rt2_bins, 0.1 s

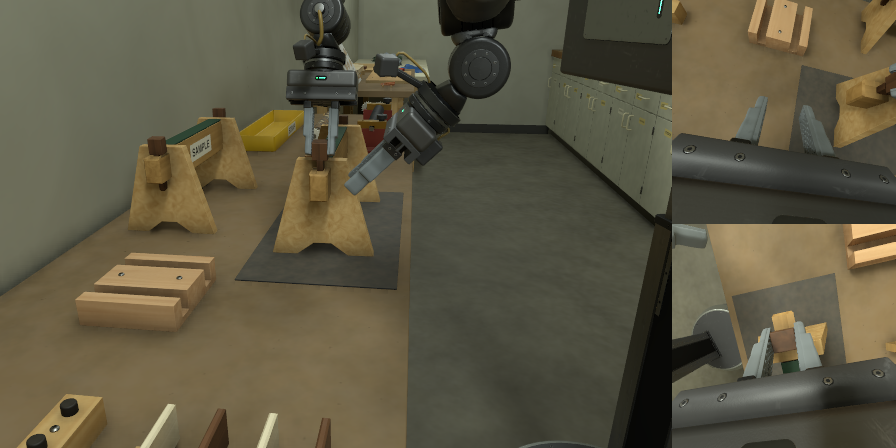R 576 -67 196, 9 35 -93, 98 -22 1, 25. L 538 95 188, 69 -17 -71, -23 -97 0, 40. Camera 642 810 395, -10 -93 -35, -99 10 0

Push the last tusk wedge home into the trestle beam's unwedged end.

0 128 127 125 126 128 128 255 128 128 128 128 128 128 163
